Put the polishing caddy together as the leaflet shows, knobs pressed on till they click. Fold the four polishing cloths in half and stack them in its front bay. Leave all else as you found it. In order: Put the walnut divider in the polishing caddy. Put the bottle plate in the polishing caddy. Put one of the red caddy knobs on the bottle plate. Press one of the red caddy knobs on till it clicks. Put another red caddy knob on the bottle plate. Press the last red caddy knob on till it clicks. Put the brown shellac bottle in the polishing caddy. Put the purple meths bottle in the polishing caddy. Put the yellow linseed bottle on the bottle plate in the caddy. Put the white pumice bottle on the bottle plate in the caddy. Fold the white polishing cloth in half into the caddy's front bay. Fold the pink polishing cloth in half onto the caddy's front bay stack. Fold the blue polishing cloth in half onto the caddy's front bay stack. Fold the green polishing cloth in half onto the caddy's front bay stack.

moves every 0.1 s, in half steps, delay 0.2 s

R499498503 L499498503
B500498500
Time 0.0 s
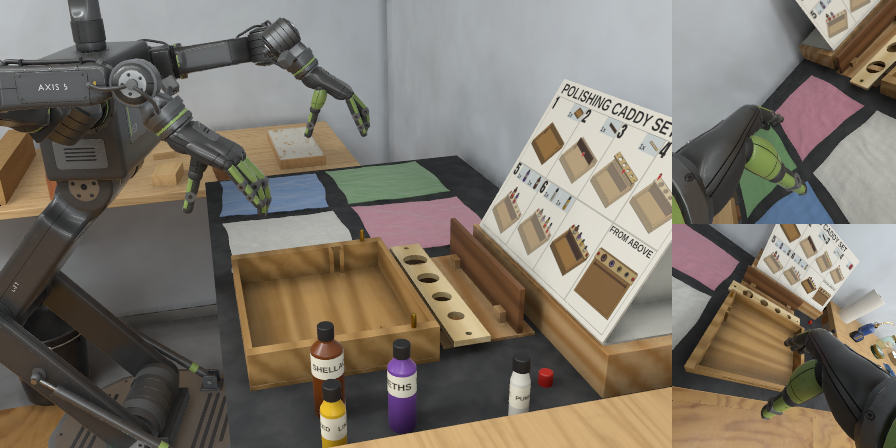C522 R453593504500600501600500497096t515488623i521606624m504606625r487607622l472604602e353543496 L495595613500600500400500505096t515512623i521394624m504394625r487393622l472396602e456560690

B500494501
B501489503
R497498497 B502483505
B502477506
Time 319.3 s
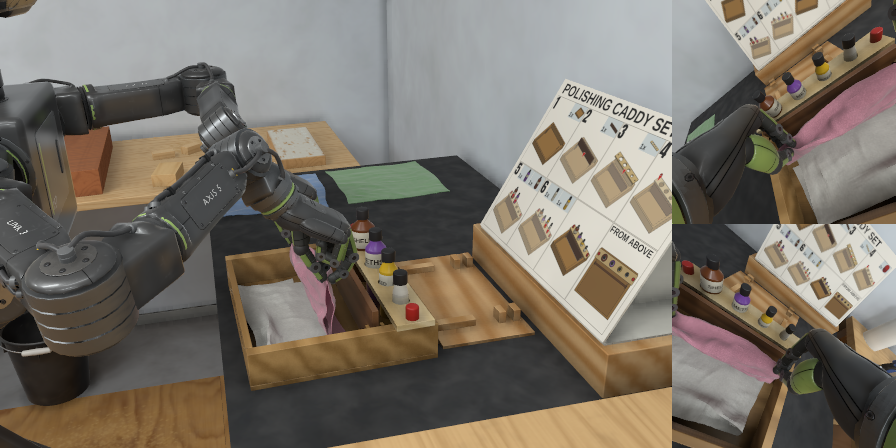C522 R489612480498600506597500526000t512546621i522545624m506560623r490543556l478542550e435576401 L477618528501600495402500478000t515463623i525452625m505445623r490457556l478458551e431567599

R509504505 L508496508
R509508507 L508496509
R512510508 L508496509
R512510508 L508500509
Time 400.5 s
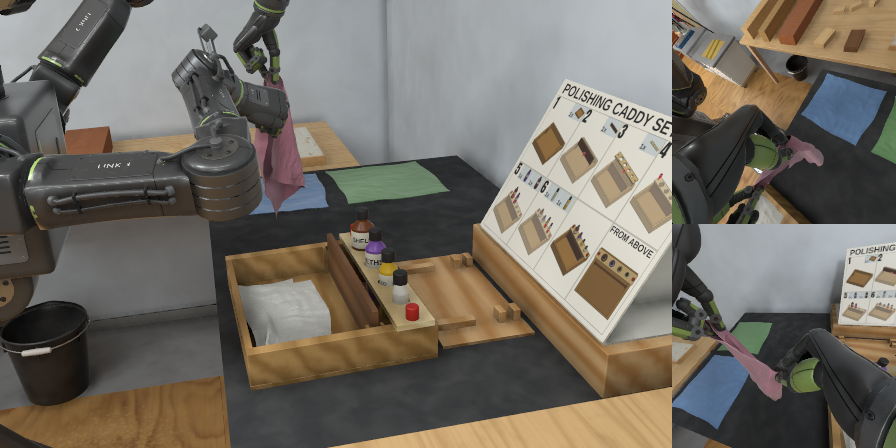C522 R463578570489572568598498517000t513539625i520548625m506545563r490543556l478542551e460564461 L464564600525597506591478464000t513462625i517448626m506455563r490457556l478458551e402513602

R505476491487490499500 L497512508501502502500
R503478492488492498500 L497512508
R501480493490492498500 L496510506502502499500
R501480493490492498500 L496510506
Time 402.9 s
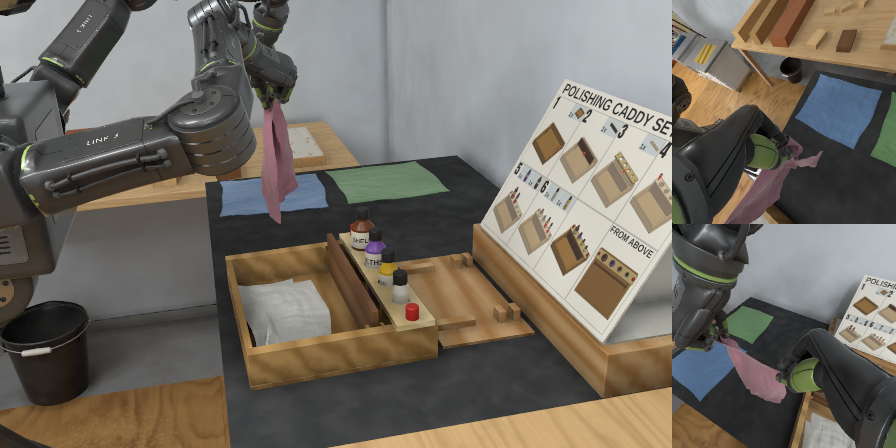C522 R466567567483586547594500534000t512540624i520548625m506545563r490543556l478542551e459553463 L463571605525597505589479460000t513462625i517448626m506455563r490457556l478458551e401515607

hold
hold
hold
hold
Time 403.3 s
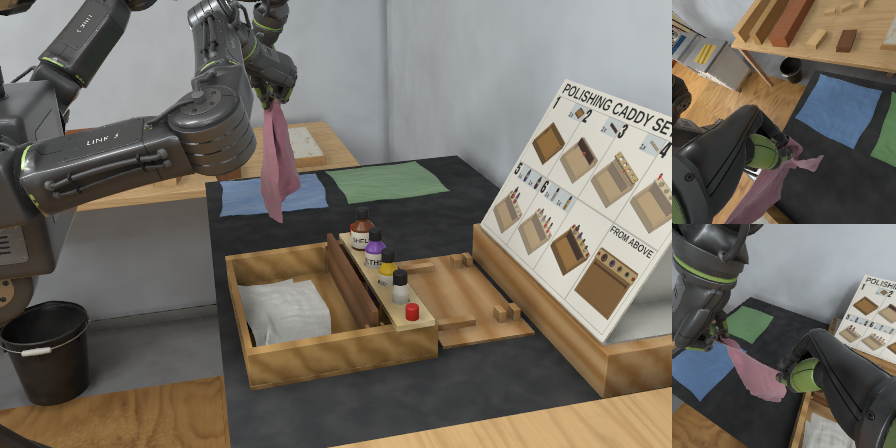C522 R466567567483586547594500534000t512540624i520548625m506545563r490543556l478542551e459553463 L463571605525597505589479460000t513462625i517448626m506455563r490457556l478458551e401515607

hold
hold
hold
hold
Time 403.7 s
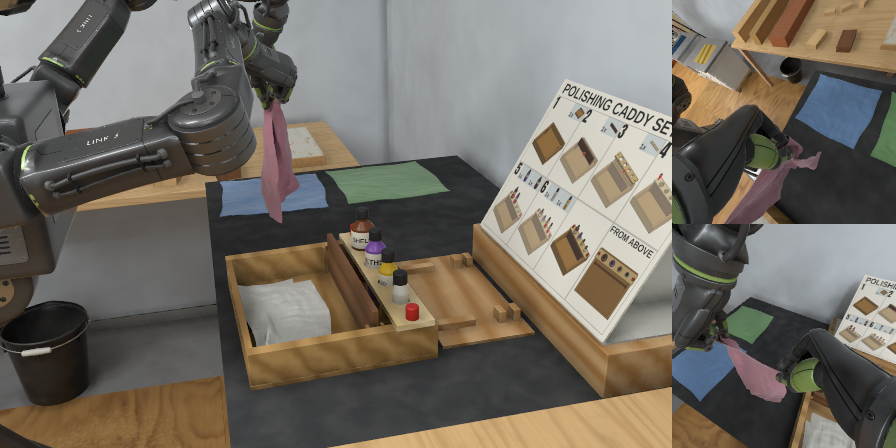C522 R466567567483586547594500534000t512540624i520548625m506545563r490543556l478542551e459553463 L463571605525597505589479460000t513462625i517448626m506455563r490457556l478458551e401515607

hold
hold
hold
hold
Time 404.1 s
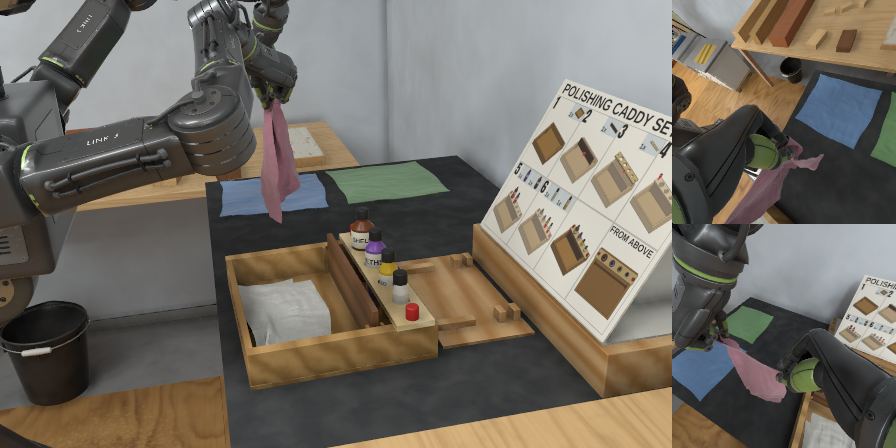C522 R466567567483586547594500534000t512540624i520548625m506545563r490543556l478542551e459553463 L463571605525597505589479460000t513462625i517448626m506455563r490457556l478458551e401515607

hold
hold
hold
hold
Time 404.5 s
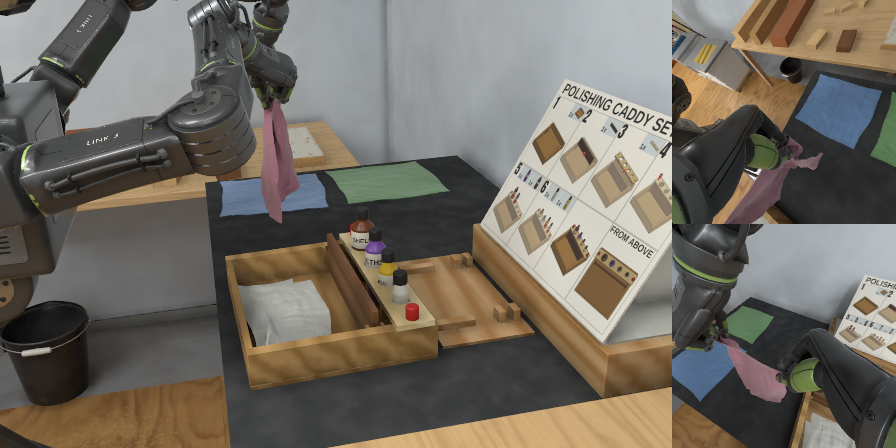C522 R466567567483586547594500534000t512540624i520548625m506545563r490543556l478542551e459553463 L463571605525597505589479460000t513462625i517448626m506455563r490457556l478458551e401515607

R500496496498498496500 L499496498503506501500t503488496i502511496m500500501l500500501
R500496496498494494500 L498494496503510501500t502498498i500500499m500501504r500502502l500500502
R498494496497492493500 L497494497503514501500t502512500i499485501m500500507r500502506l501502507
R499494498497492493500 L497494497504514500500t502517500i498474501m500501509l501502504
R500494500497492493500 L498492496504516500500t501517500i499477499m500501508r500501504l500501503
R498494501497492493500 L498492496504516500500t500509500i499488499m500501504r500500502l500500502
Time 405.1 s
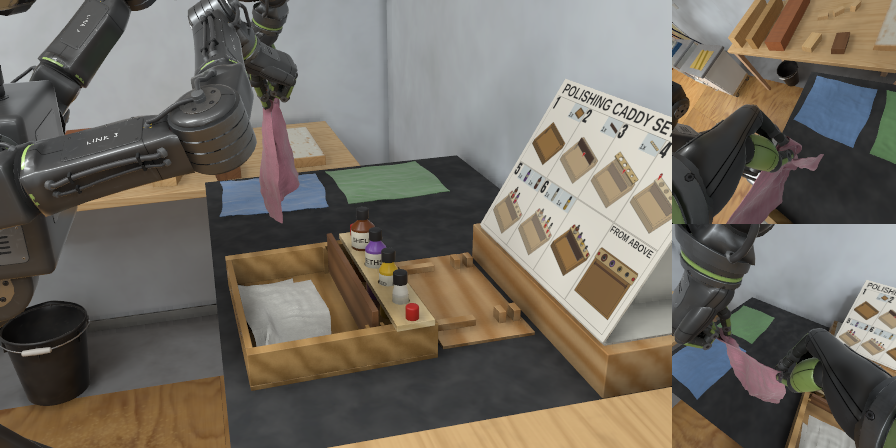C522 R466567566484588545592497538000t511540624i520547625m506545563r490543556l478542551e459552463 L463571605525597505586480453004t515468625i516442627m506455568r490459560l478460555e400514607

R498494501497492493500 L499492498504516500500i500498499m500500502r500500502
R498494501494490492500 L498490501505518502500r500500502
R498492501494488492500 L497486503505518502500r500500502l500500502
R498492501496488491500 L497486508505518502500r500500502
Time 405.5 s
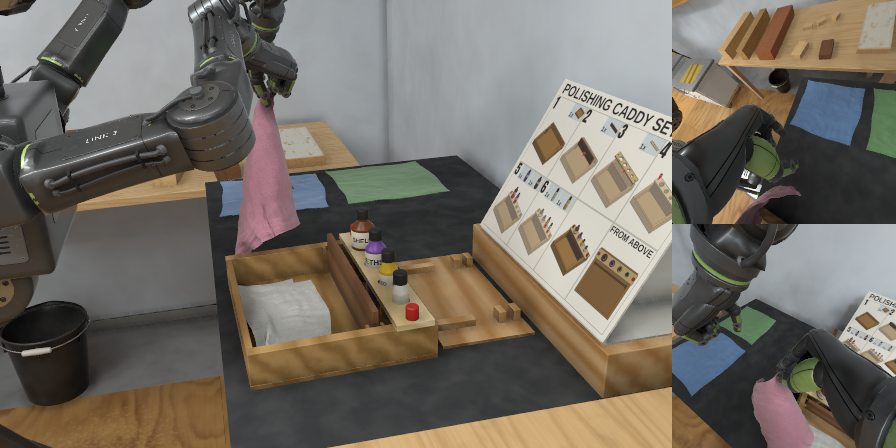C522 R466566567486590541589493544000t511540624i520547625m506545563r490543556l478542551e458551464 L463570605525597505580482442025t515481625i515425625m506456574r490459563l478460558e399513607

R498492501495490489500 L498486510505520502500r500500502
R498492501495490489500 L498484512505520502500l501501501
R498492501493488490500 L498484516503520503500
R500492500493488490500 L497484519504522505500
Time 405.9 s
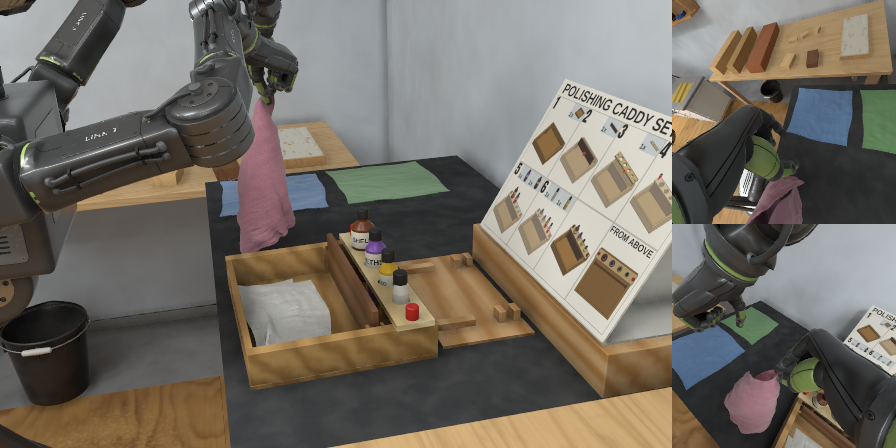C522 R466565567490593536585489552000t511540624i520547624m506545563r490543556l478542551e458550464 L463567607524597505571486430025t515481625i515426625m506456574r490459566l478460559e397513608

R498492501495488489500e497490499 L495484519506522504500
R498492501495486489500 L495484519506522504500
R498492501493486490500 L496486521504522505500e485496506
R498494501493488490500 L496488521504522505500
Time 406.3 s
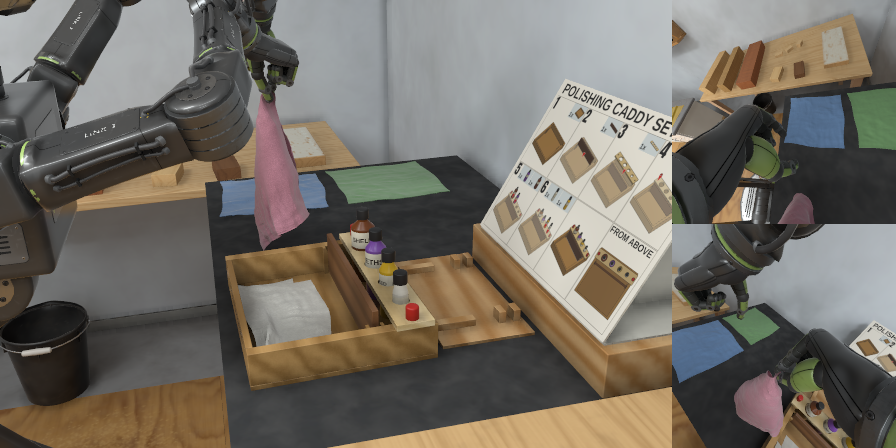C522 R467564568494595532578485560000t511541624i520547624m506545563r490543556l478542551e458548465 L462564611522597505559491420025t515481625i515426625m506456574r490460566l479461560e394512610

R497494499497492493500 L497492512503514503500
hold
hold
hold
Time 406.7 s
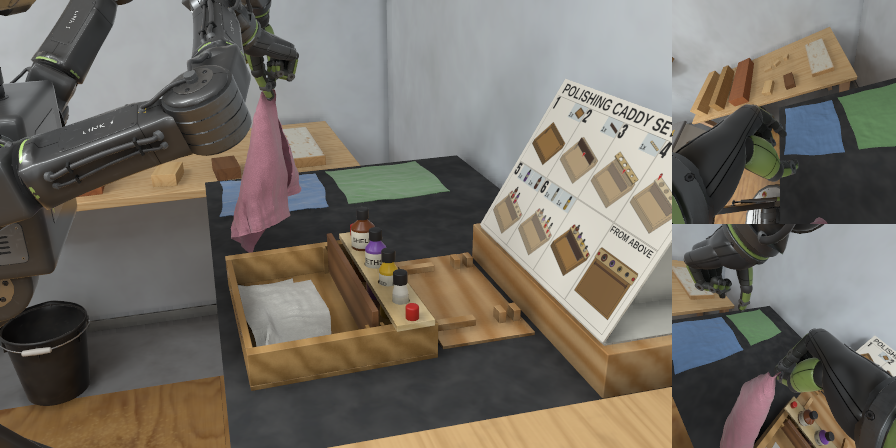C522 R467563568498596528573482566000t511541624i520547624m506545563r490543556l478542551e457547466 L462563615520598504548494413025t515481625i515426625m506456574r490460566l479461560e391512611

hold
hold
hold
hold
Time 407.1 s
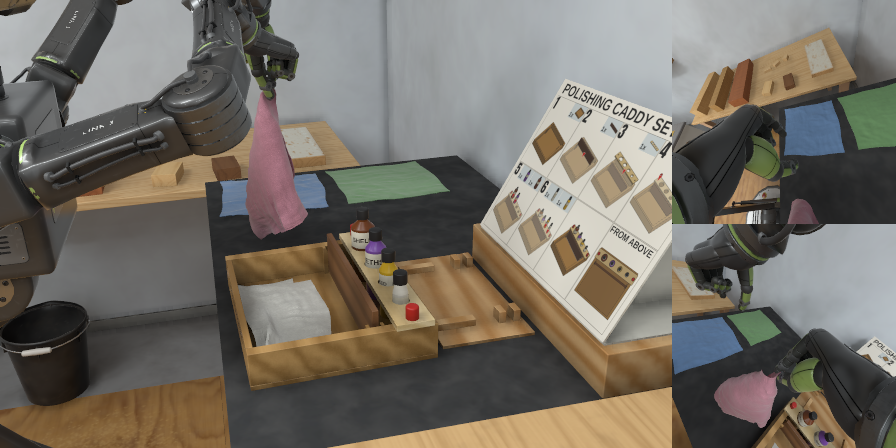C522 R467563568498596528573482566000t511541624i520547624m506545563r490543556l478542551e457547465 L462563615520598504549494413025t515481625i515426625m506456574r490460566l479461560e391512611

hold
hold
hold
hold
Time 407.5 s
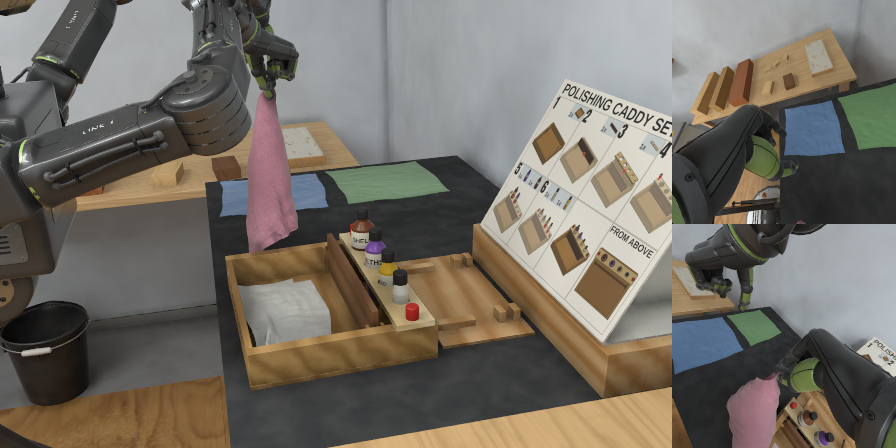C522 R467563568498596528573482566000t511541624i520547624m506545563r490543556l478542551e457547466 L462563615520598504549494413025t515481625i515426625m506456574r490460566l479461560e391512611

hold
hold
hold
hold
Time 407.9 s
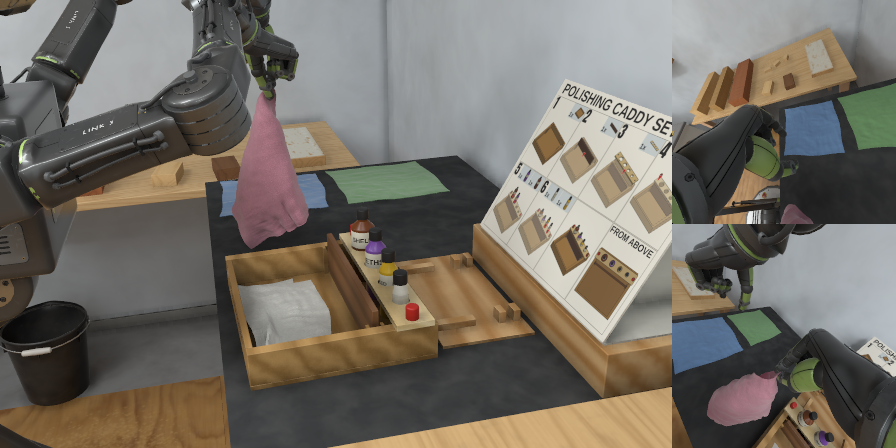C522 R467563568498596528573482566000t511541624i520547624m506545563r490543556l478542551e457547466 L462563615520598504549494413025t515481625i515426625m506456574r490460566l479461560e391512611

hold
hold
hold
hold
